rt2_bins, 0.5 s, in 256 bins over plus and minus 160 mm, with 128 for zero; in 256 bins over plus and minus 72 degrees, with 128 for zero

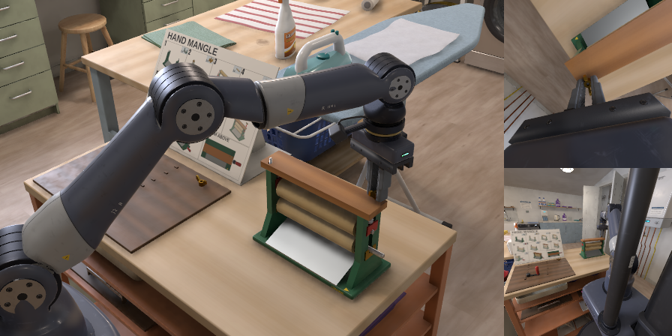R 622 -266 206, -1 0 -100, 23 97 0, 14. Base. Camera -169 -763 860, 58 60 -55, 70 -71 -4

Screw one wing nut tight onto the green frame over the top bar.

0 128 128 129 128 128 131 149 128 128 128
